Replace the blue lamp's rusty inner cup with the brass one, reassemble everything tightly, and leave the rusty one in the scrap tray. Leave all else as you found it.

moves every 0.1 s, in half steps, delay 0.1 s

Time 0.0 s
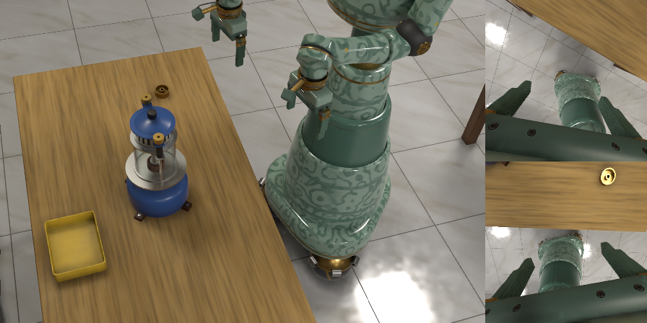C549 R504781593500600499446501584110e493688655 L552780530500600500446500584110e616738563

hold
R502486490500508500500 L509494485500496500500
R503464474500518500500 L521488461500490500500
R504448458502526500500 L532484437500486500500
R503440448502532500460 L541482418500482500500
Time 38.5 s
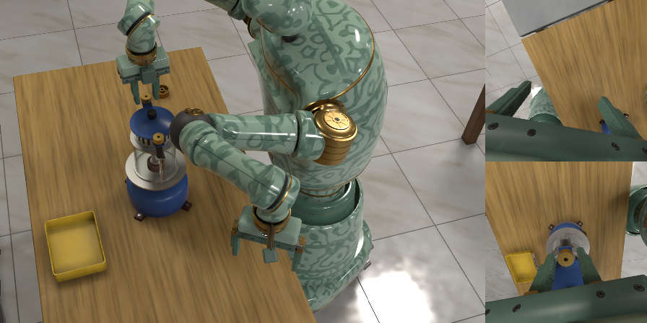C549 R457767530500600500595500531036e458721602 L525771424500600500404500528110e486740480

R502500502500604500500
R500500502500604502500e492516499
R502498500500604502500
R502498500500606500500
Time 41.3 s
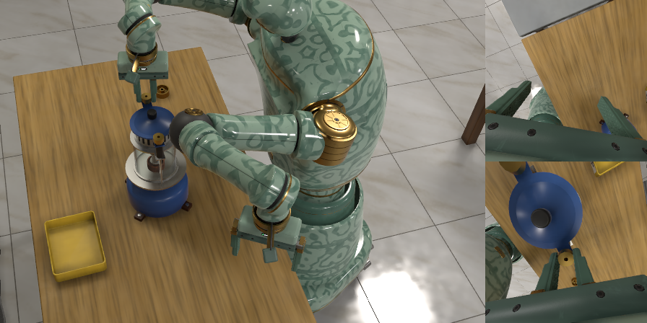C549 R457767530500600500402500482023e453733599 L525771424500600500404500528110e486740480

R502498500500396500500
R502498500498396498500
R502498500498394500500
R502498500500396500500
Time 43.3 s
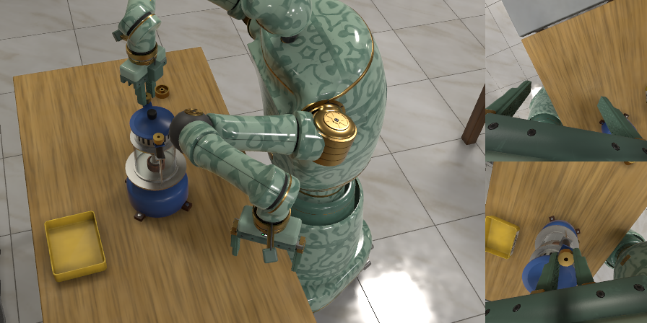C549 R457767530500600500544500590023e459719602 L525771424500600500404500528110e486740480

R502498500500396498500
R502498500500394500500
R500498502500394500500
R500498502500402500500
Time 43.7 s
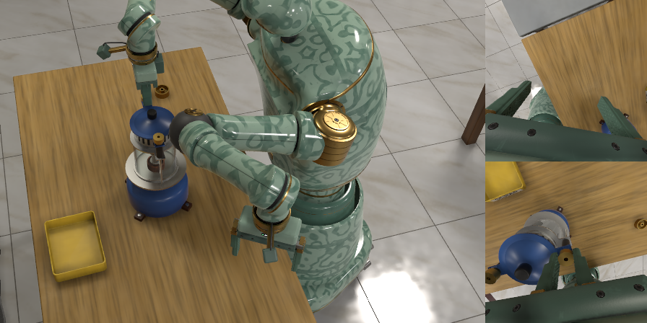C549 R457767530500600500465500594023e460717602 L525771424500600500404500528110e486740480

R502494500500442500500
R502492500500480500500
R502492500
R502494500
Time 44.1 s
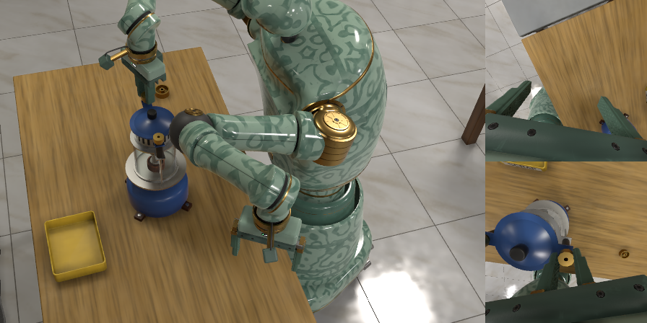C549 R457766530500600501434500575023e461716602 L525771424500600500404500528110e486740480

hold
hold
R497482504500502500500
R492470509500508500500
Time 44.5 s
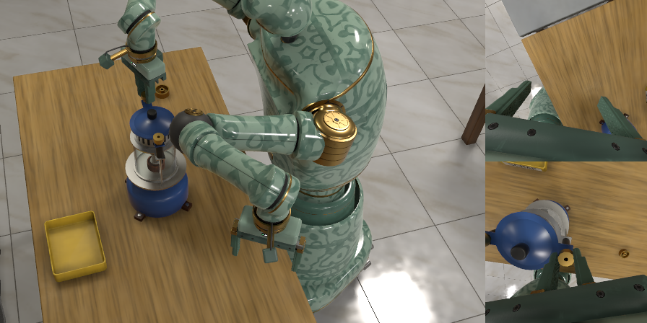C549 R457765530500600501434500575023e461716602 L525771424500600500404500528110e486740480

R477478524500520500500
R462496540500530500500
R457510547500536500500
R457518547500538500500
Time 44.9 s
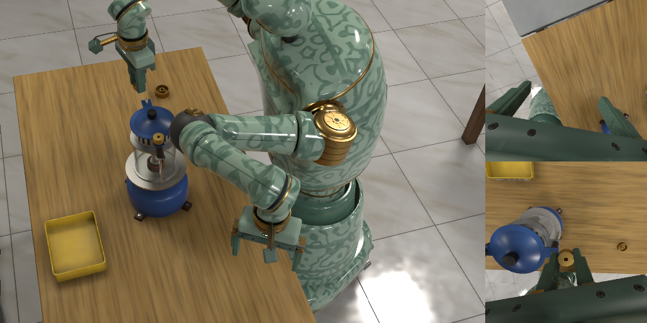C549 R450762536501600500448500586023e461714606 L525771424500600500404500528110e486740480

R460522543500536500500
R462528542502536502500
R465534538502536502500e486528530
R467540537500536500500
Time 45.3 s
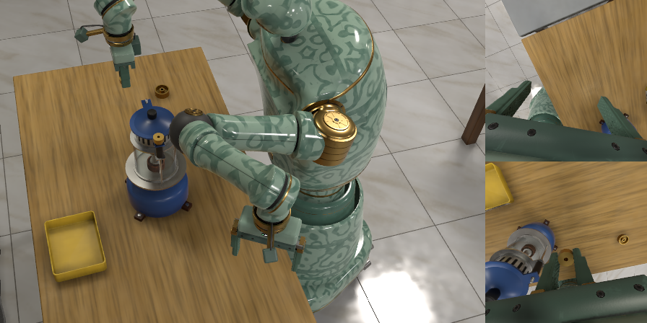C549 R441768546500600500475500597023e459718615 L525771424500600500404500528110e486740480

R470544533500536500500
R475548528500536500500
R480554523500536500500
R482558519500536500500
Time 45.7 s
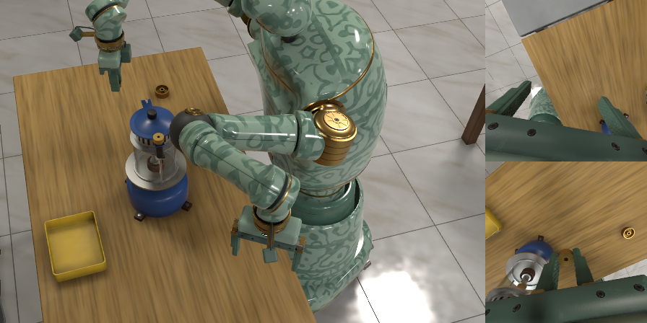C549 R434779553501600500503500600023e456726621 L525771424500600500404500528110e486740480

R487560514500534502500
R492562511500536502500
R494562509502536500500
R497562508500536500500
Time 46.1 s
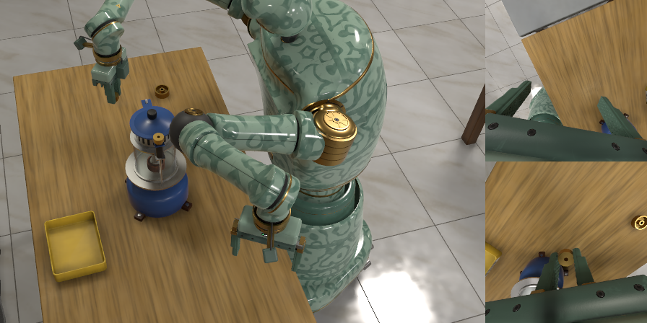C549 R432793556500600500530500595023e454734625 L525771424500600500404500528110e486740480

R499562504500536500500
R499564504500536500500
R499564504500536502500
R501562504500536502500
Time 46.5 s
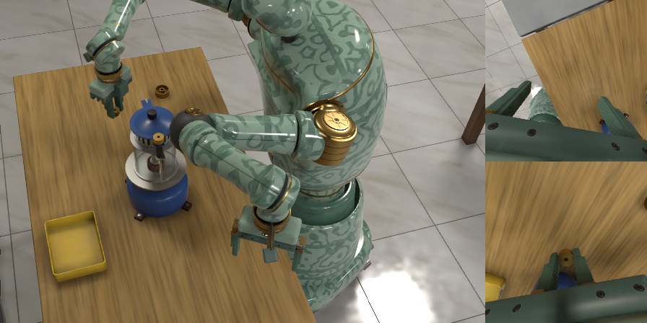C549 R431807557501600500556500583023e452743626 L525771424500600500404500528110e486740480

R501562506500536500500
R499562508500536500500
R494560511500536500500
R494562513500534502500
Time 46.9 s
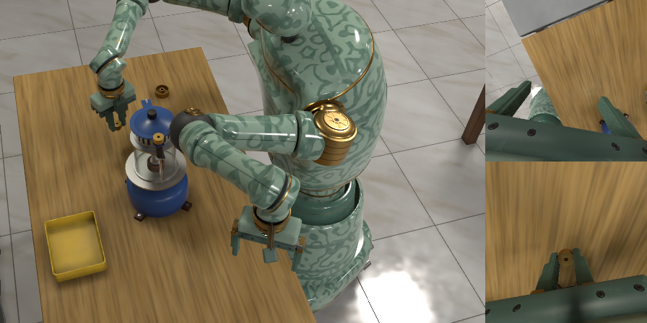C549 R430822558501600500577500564023e451752626 L525771424500600500404500528110e486740480

R494560509500528502500
R497554506500518500500
R500538502500510500500
R502524500
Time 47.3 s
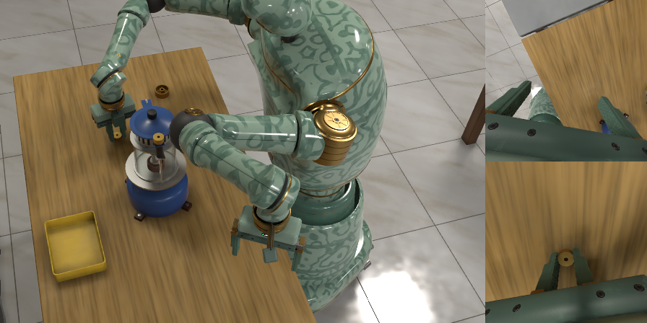C549 R429835560501600500587499549023e451760627 L525771424500600500404500528110e486740480

R502510500
hold
hold
hold
R500500500500500500500
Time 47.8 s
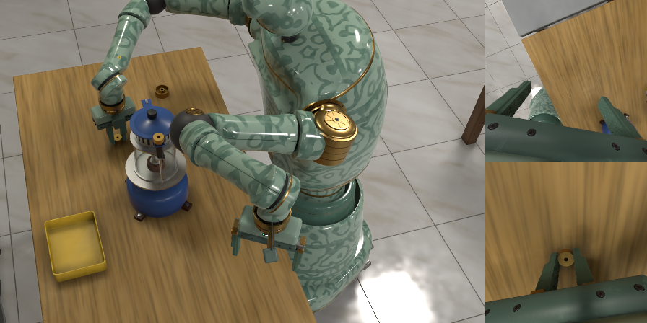C549 R429836559500600499588500548023e451762627 L525771424500600500404500528110e486740480

hold
hold
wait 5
R500498500500500500518
hold
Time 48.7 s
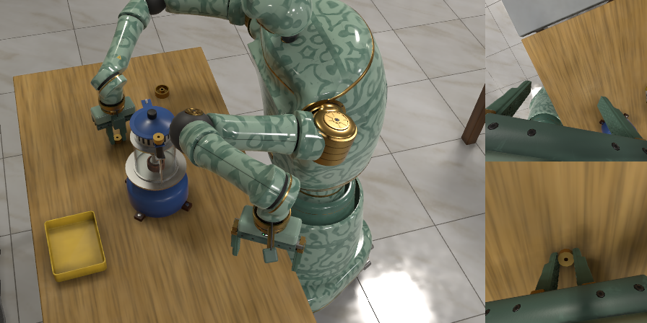C549 R429836559500600499588500548023e451762627 L525771424500600500404500528110e486740480

hold
R502498500
hold
R502488502
R502470502502498500500
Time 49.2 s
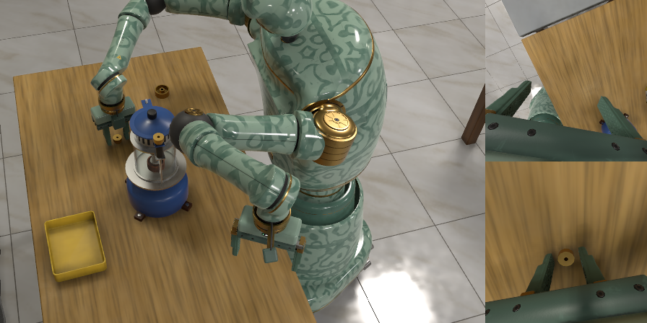C549 R429836559500600499588500548041e451762627 L525771424500600500404500528110e486740480

R502456500
R502452498
R502464500
R502484500
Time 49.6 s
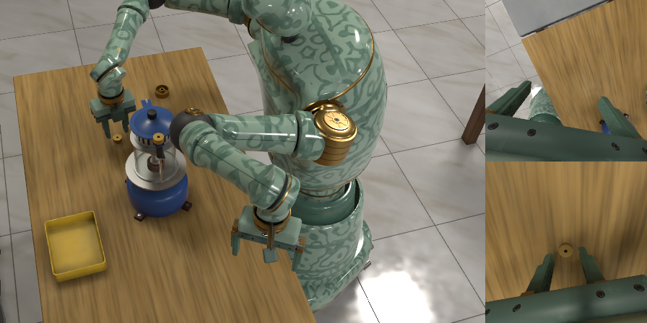C549 R429827560500600500588500548041e451757627 L525771424500600500404500528110e486740480

hold
hold
hold
L502496498
L504494491496502497500
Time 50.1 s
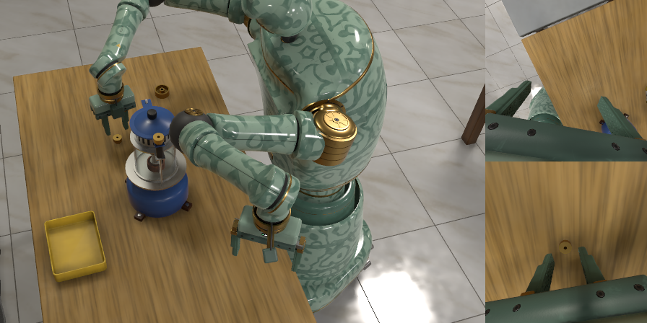C549 R429825560500600500588500548041e451756627 L525771424500600500404500528110e486740480

L508488481493506495500
L511482472491508492500
L515476464488508490500e503518474
L516470456486512487500e504522468
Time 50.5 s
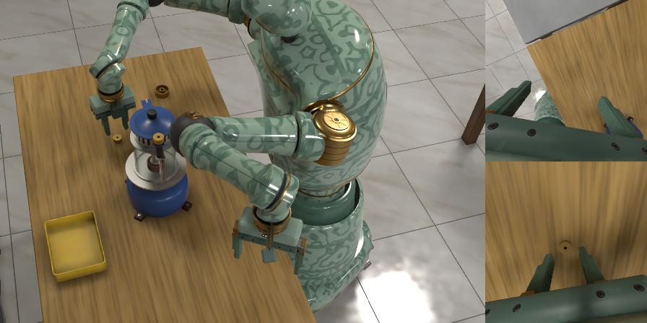C549 R429825560500600500588500548041e451756627 L526769420504600496405505532110e487741477

L519464451485516483500e507522463
L522456445482516478500e509524459
L523448441481518472500e512530455
L524442437482522466500e515534450
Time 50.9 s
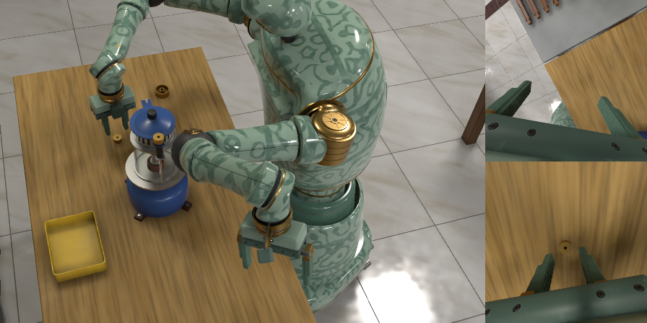C549 R429825560500600500588500548041e451756627 L531759407518596481412525541110e489747467

L522438437483524460500e520536447
L518432436484526452500e525540443
L513426437490528443500e531544441
L507428440495528436500e537546440
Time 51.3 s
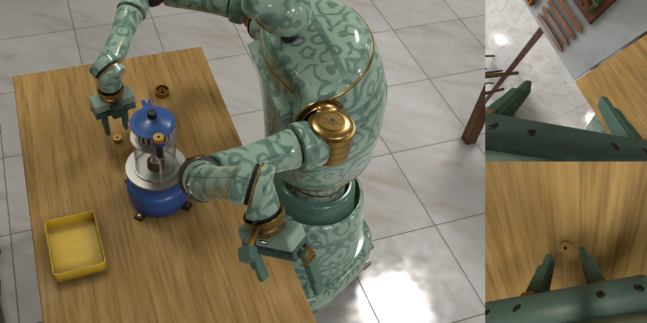C549 R429825560500600500588500548041e451756627 L534747395539585466431552550110e493753457

L498432443501528429500e544548439
L490438443508526420500e552550438
L482450442516520411500e560548438
L479466439525514405500e570546438
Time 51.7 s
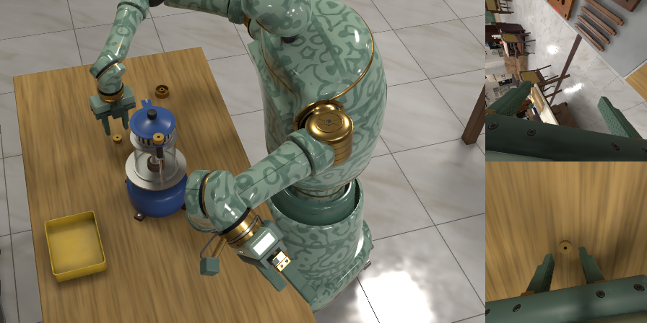C549 R429825560500600500588500548041e451756627 L534732382570556456478576561110e502762444

L481484440534506404500e576542441
L488494441533500408500e581536446
L493490450520500426500e582524452
L489466470491516460500e575506459
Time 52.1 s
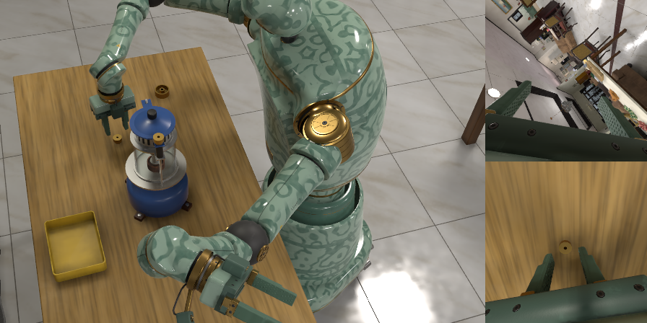C549 R429826560500600500588500548041e451756627 L529727369591506458532555577110e518771431

L469440492465542492500e565494465
L439434511453562512500e558486472
L414454515458576519500e556484474
L409496500477584524500e559492478
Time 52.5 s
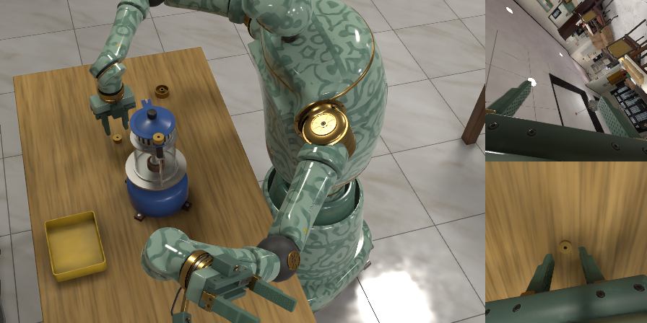C549 R429825560500600500588500548041e451756627 L519716366572482433559566546110e535769422

L414540480498586534500e562502483
L416568470514588547500e564506485
L416578483526584558500e563504487
L412576512538580562500e561502491
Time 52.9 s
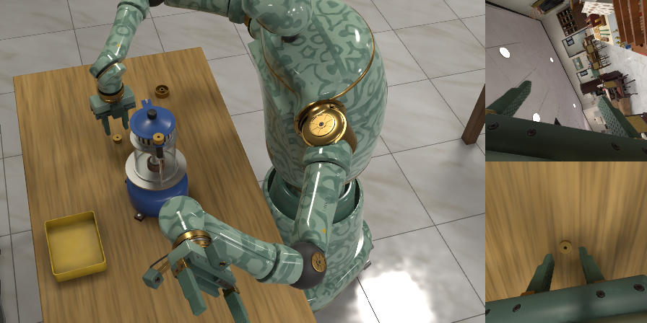C549 R429825559500600500588500548041e451756627 L502724362528493404557581511110e546770419

L410570547547576564500e560496493
L416564580554570561500e560492495
L435566598562558552500e566486496
L477574579563532534500e565474498
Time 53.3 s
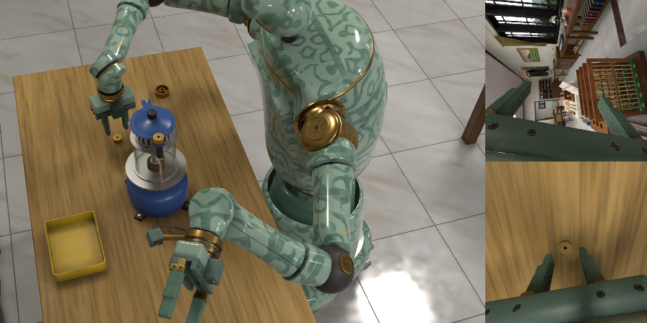C549 R429825560500600500588500548041e451756627 L483740371469524408521596518110e559770417

L533582528553496512500
L577580477538468493500
L596562452524454482500
L596542454514452478500e526442501
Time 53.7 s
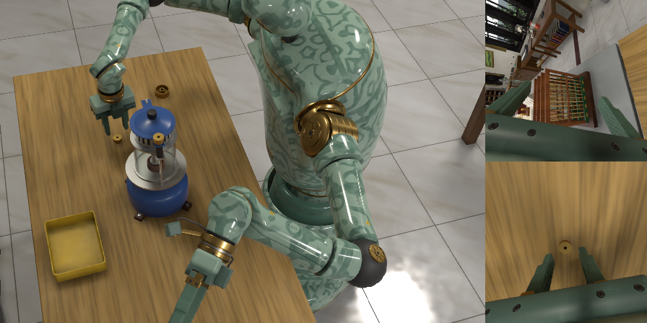C549 R429825559500600500588500548041e451756627 L488758377464551422509585552110e574761417

L588526463508454479500e520434504
L578510474502456480500e509432506
L562500483495460481500e493428507
L545490490493466482500e480434507
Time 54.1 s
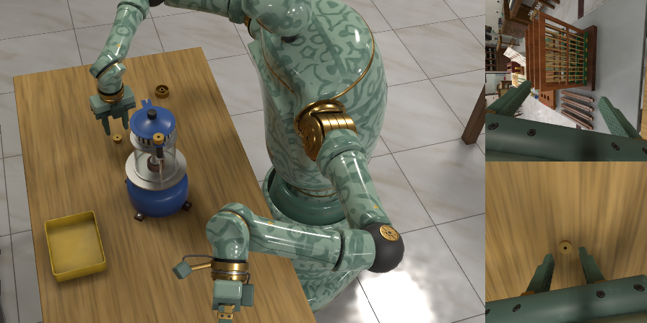C549 R429825560500600500588500548041e451756627 L508765369501559420502580559110e577749418

L529486495491470482500e472440507
L516484501489474484500e460446507
L505484505486478485500e456456506
L497488508486482487500e454466506
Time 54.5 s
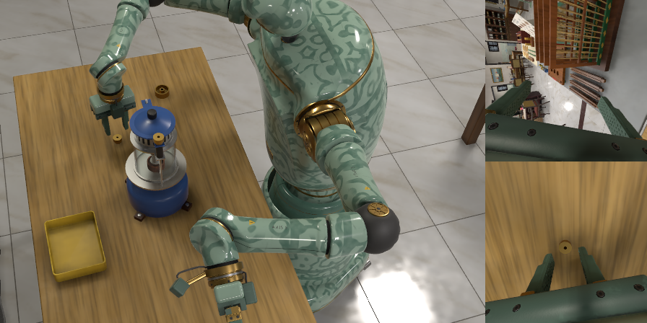C549 R429825560500600500588500548041e451756627 L515762367527552419500584554110e571735420

L488490510488486488500e452470507
L481494513488490490500e450478507
L477496514488492490500e452482507
L477500514489494492500e454490506
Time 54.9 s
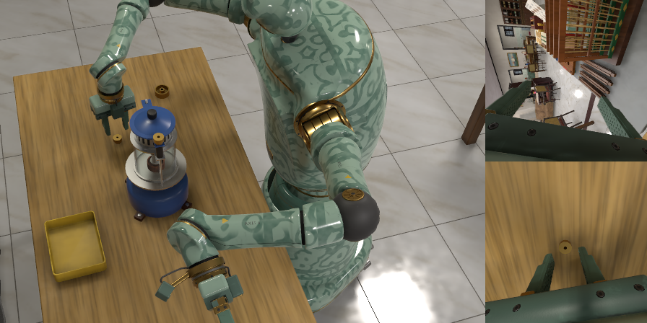C549 R429826560500600500588500548041e451756627 L512761369541540418502589545110e561729421

L475504516491496492500e456494506
L475506516491498492500e458496507
L475506514493498495500e464500506
L479506513494500497500e468498506
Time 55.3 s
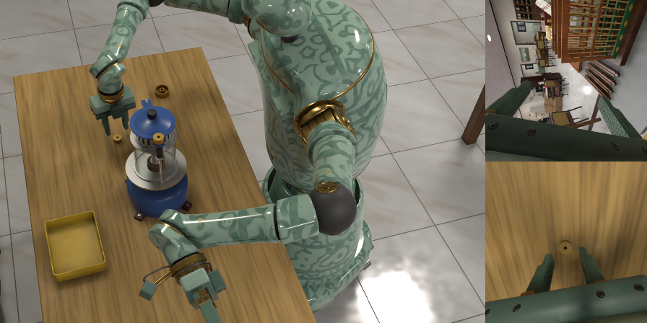C549 R429826560500600500588500548041e451756627 L506761372547530417507592538110e550727423

L484506511495500495500e475500506
L486506512495500495500e475504504
L488504508
L493502505
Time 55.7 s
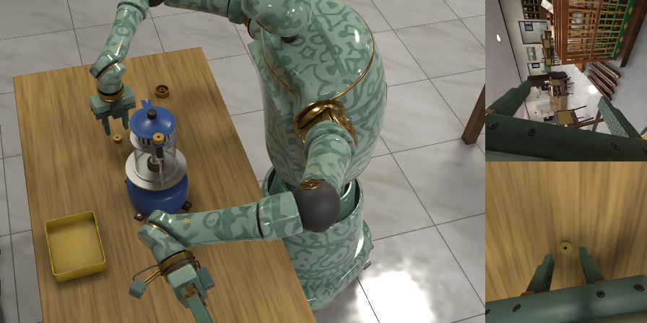C549 R429825560500600500588500548041e451756627 L502763375548525416510594534110e544727424

hold
L500500502
L500498500498500500500
L502498500
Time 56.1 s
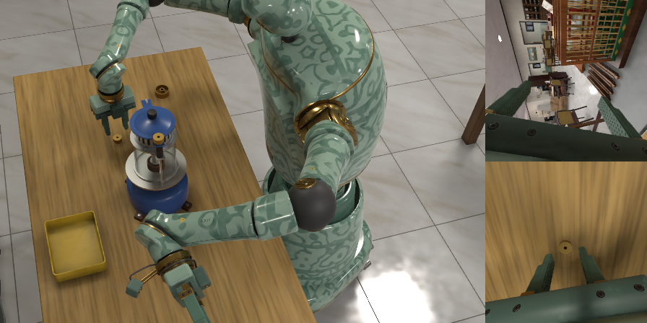C549 R429825559500600500588500548041e451756627 L501763375548525416510594533110e543727424

L502500500500500500500
hold
hold
L502496500
hold
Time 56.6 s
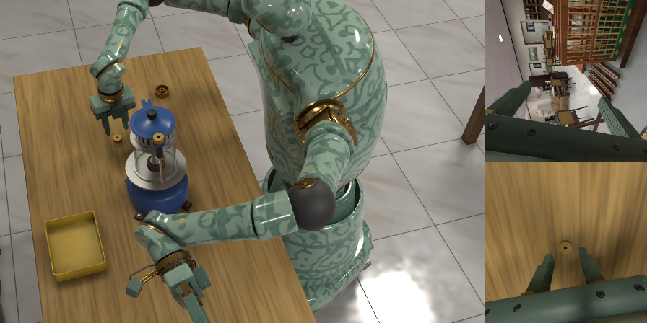C549 R429825560500600500588500548041e451756627 L501763375548524416510594533110e542727425

hold
hold
L504500501
L506498499502498502500
L511494496501496504500
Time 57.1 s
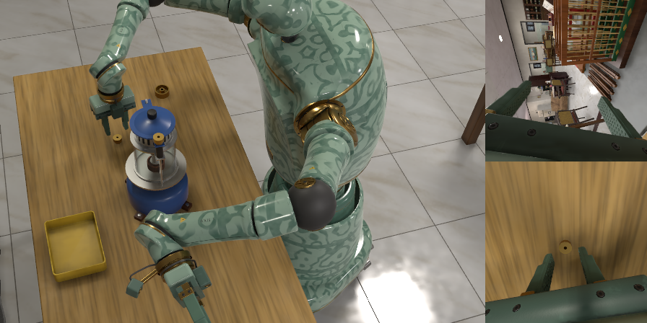C549 R429825560500600500588500548041e451756627 L501763375548524416510594533110e543727425

L518492493503494507500
L524492490504492511500
L531492487504492513500
L537492486505490515500
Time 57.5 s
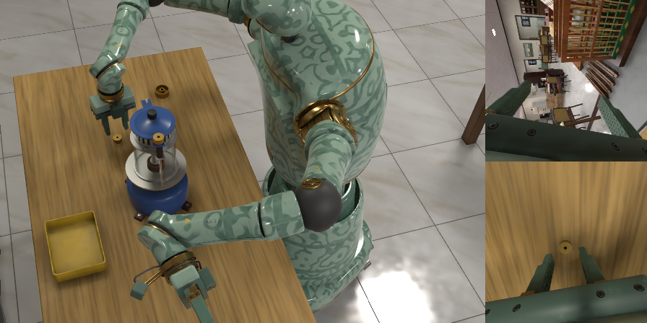C549 R429825560500600500588500548041e451756627 L505762373551530419502593536110e548726423

L541494485509486518500e535492498
L543496486511486520500e537492499
L545498486510484524500e543500496
L547504486511484526500e546508494
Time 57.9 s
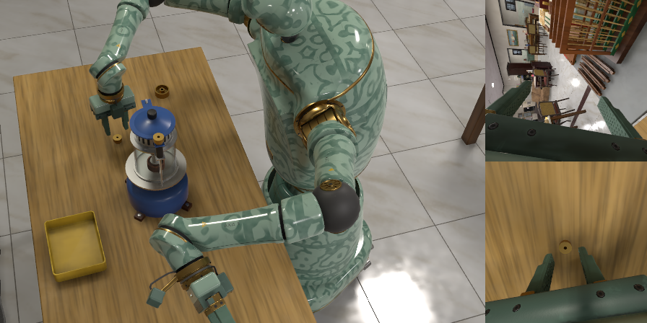C549 R429826560500600500588500548041e451756627 L513761370553541425487590541110e554726423

L547510488515484529500e550510495
L543516489517484531500e549510497
L538520493518484536500e549516497
L529526497519486538500e548528494
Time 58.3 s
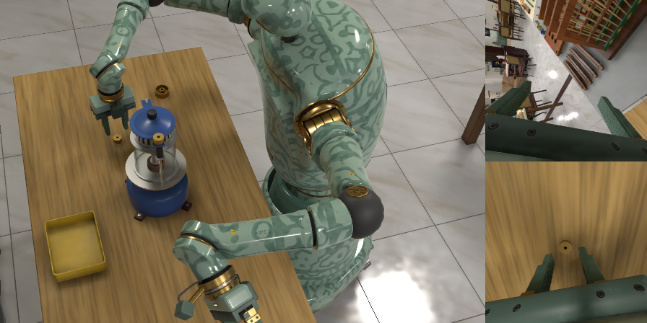C549 R429825560500600500588500548041e451756627 L524764367548563439459578548110e568729421

L520532500521488540500e546534494
L509536504523488541500e540536495
L495538507525490543500e534544494
L477538512526494545500e524552492
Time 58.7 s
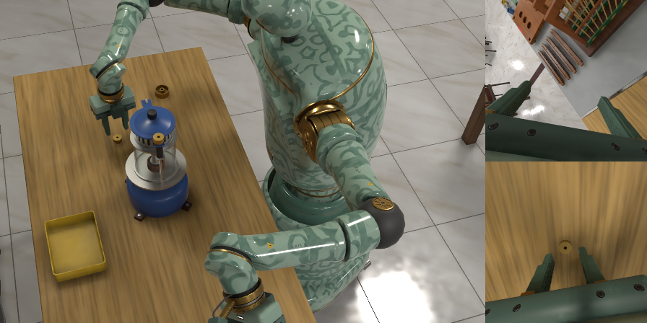C549 R429825559500600500588500548041e451756627 L527771368533582454436555554110e575735420

L462534518526496547500e516550493
L445526523526500549500e509552494
L432518528526502549500e497552491
L417508534528506550500e483550493
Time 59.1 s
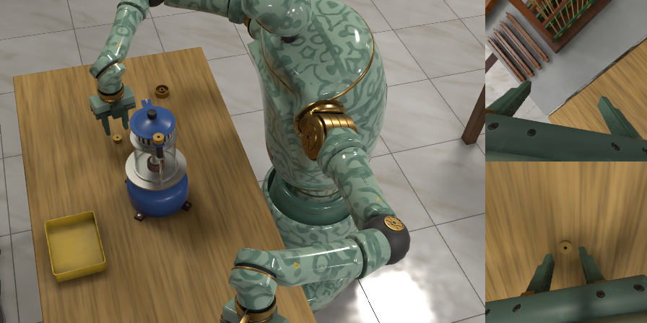C549 R429825559500600500588500548041e451756627 L518779371500596473421517559110e579747419

L405498542526512545500e475548491
L397492550525516543500e465542492
L394488560523522539500e455532492
L395490564521528530500e446528494
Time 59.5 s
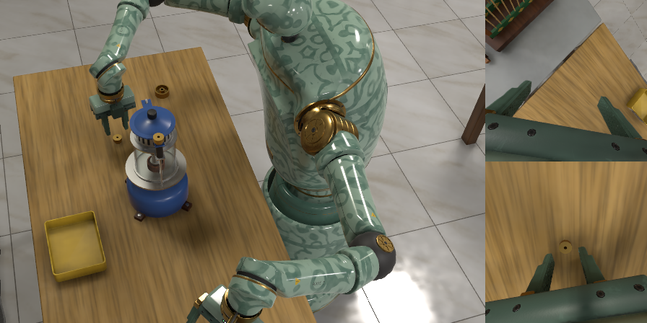C549 R429825559500600500588500548041e451756627 L497779381465593494428477565110e574757417

L396490567516534523500e438518497
L402492570509538518500e431506498
L406490568502540513500e428500503
L411486567495542507500e424486506
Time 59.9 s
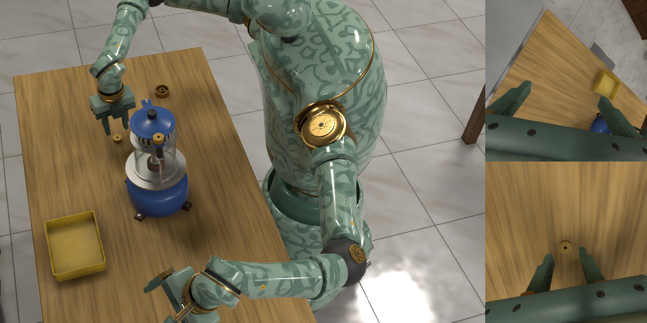C549 R429825559500600500588500548041e451756627 L474777396450585517452457576110e560761416

L419480567489542504500e425472509
L429474564485542503500e433464512
L442476561482540501500e441454514
L458480553480538496500e446454517
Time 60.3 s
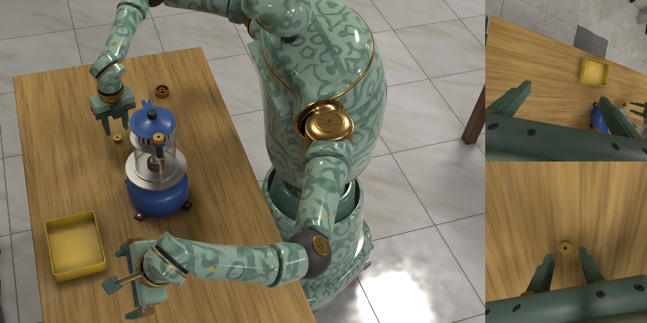C549 R429826560500600500588500548041e451756627 L455773411455585526481462591110e543756418

L476488542479538492500e460454517
L490496535478536488500e470454517
L500502524478532486500e477460516
L507502516481528484500e479458516
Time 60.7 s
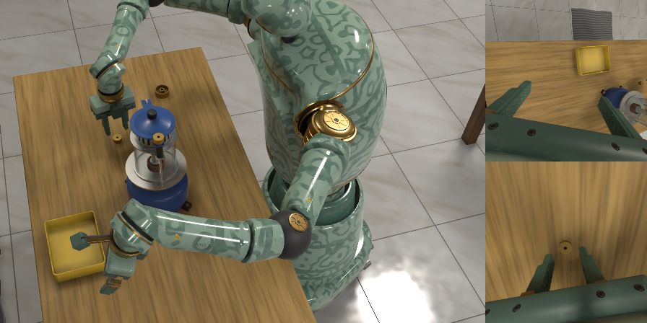C549 R429826560500600500588500548041e451756627 L448770421468592523508478597110e533746422

L513502508482526485500e483460515
L518500503484524485500e487464514
L519498497484520485500e494468511
Re500498500 L518494493486516487500e496470511
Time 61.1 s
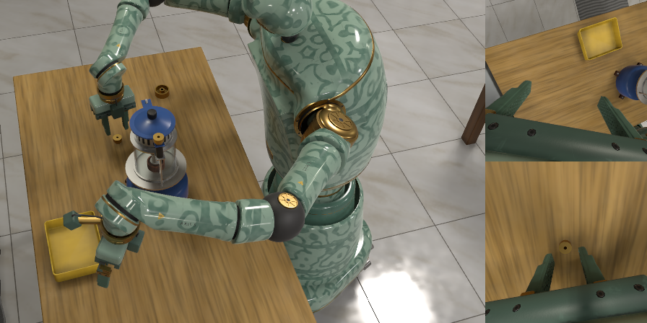C549 R429825560500600500588500548041e451756627 L451771423483597515526490596110e530737426

L520494491488514488500e496474511
L518492489490514490500e500470512
L516490489490512490500e500474512
L516490491491508492500e501480508
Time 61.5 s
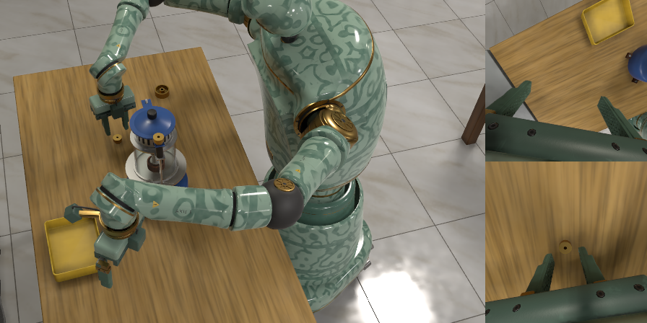C549 R429826559500600500588500548041e451756627 L455770421493600506537497593110e529730428

L514492492493506493500e501488506
L512492492495504495500e499486506
L509494494497504495500
L507496497
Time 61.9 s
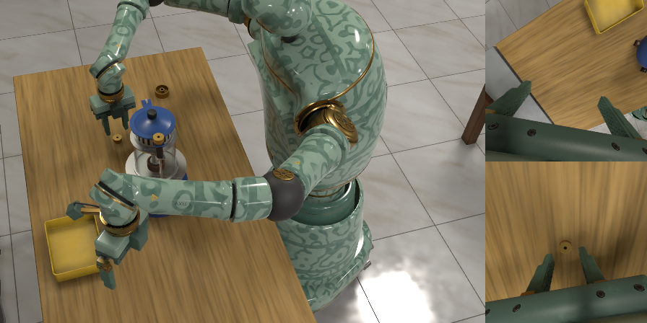C549 R429825560500600500588500548041e451755627 L457768419499600501541500591110e529727430

hold
hold
hold
R497472491498512500500
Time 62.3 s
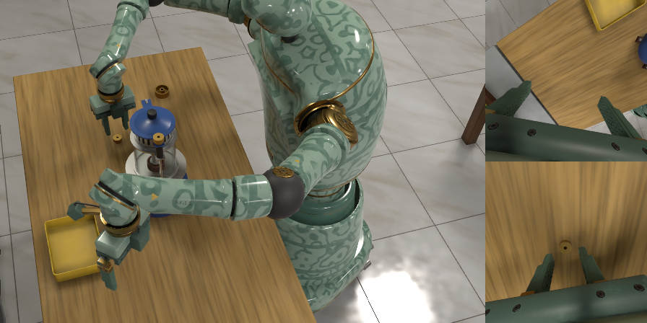C549 R429825560500600500588500548041e451755627 L458768418500600500542500591110e529726430

R493446482498524500500
R494432475500532500500
R495424471500536500500 L502498500
R498422467500536500500
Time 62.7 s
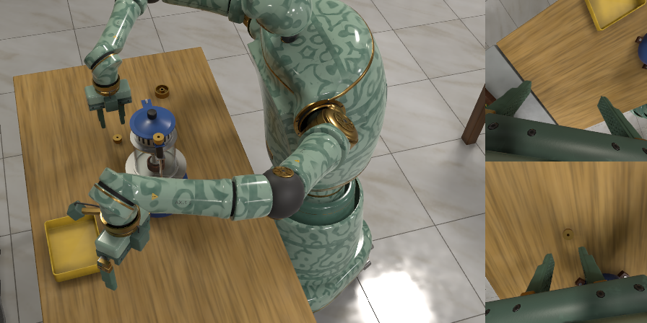C549 R428814555500600499595500530041e450751625 L458768418500600500542500591110e529726430

R500422465500536500500
R503424464502536500500
R505424460500536500495
R508426459500536502500
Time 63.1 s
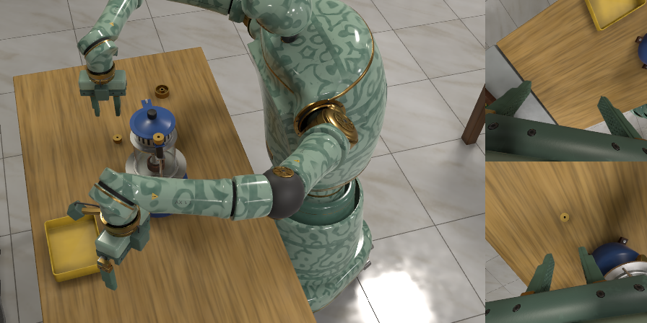C549 R428797547500600500600500503041e450742618 L458768418500600500542500591110e529726430

R509426459500536502500
R512428457500536500500
R516430456500536500500
R521434453500534500500
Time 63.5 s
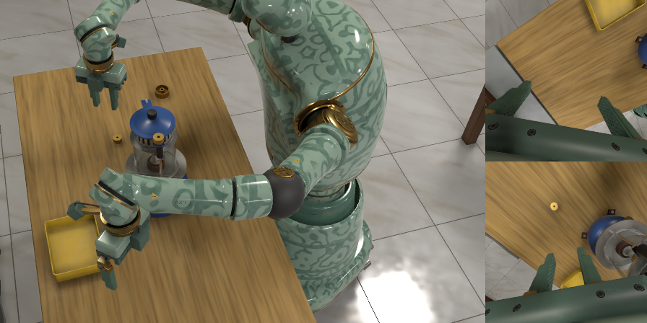C549 R430780538500600500597500474036e452734608 L458768418500600500542500591110e529726430

R525434452500536500500
R527438450500536500500
R532442449500536502500
R538450446500536502500
